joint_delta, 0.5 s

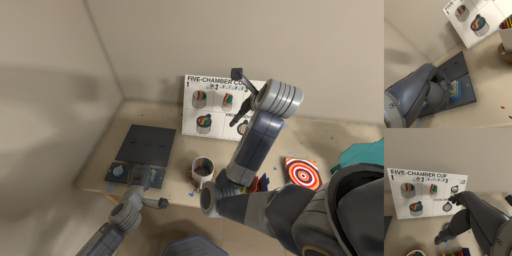R joints -25 36 41 126 -27 -107 20, 454 -281 1097, 27 25 -93, 64 -77 -2, 96, tips 15 -12 123, 21 106 124, 4 106 125, -13 107 122, -28 104 102. L joints 101 25 -145 102 -36 -36 61, 429 80 844, 38 -9 -92, -90 20 -39, 0, tips 21 -44 81, 17 -48 125, 6 -44 74, -10 -40 66, -23 -38 60. Torso joints 661. Base. Camera 103 -19 1517, 61 -16 -78, -25 -97 0

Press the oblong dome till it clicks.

R503506498493497501499500 L463495523458485511532500t500500500i500502500m500500500r500500500l500500500 T498 B500500500
